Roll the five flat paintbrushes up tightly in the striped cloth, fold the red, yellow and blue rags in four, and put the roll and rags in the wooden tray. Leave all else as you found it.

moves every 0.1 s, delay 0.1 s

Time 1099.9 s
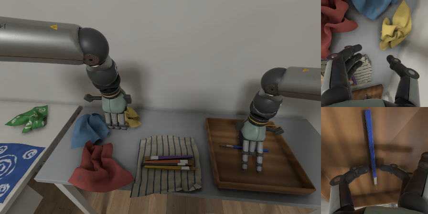C541 R584635345499600495489495401022t500479629i523602629m500519631r477600631e621532290 L466604358502596526508474596060t500540645i523462647m500462647r477462647e404513303

R499499496
R500499495
R500499494
R499499493
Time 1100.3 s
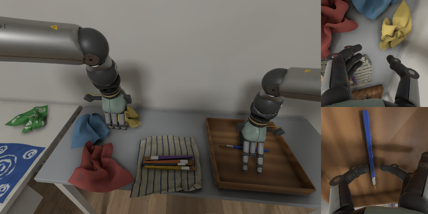C541 R584635344499600495489495401025t500478629i523602629m500520631r477600631e621532290 L466605358502596526508474596060t500540645i523462647m500462647r477462647e404513303

R498499493
R499499493e498498501
R499498495
R499496497
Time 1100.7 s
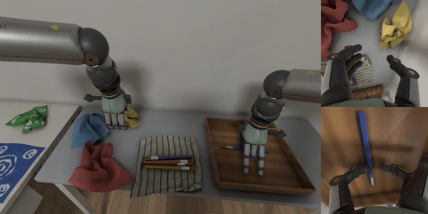C541 R584635341499600495489495401025t500478629i523602629m500520631r477600631e622531288 L466605358502596526508474596060t500540645i523462647m500462647r477462647e404513303

R500495499
R500495500
R500496500
hold
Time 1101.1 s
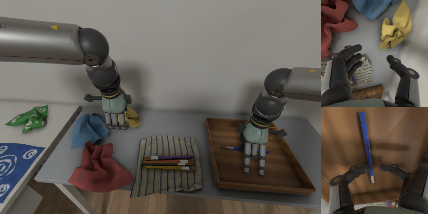C541 R584633341499600495489495401025t500478629i523602629m500520631r477600631e623530288 L466605358502596526508474596060t500540645i523462647m500462647r477462647e404513303

R500498500
R500499500
hold
hold
R500499501
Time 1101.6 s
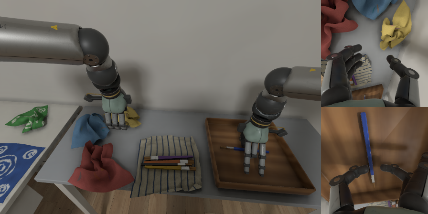C541 R584633342499600495489495401025t500478629i523602629m500520631r477600631e623530288 L466605358502596526508474596060t500540645i523462647m500462647r477462647e404513303

R500499503
R501503505
R501507505500499499500
R500508503
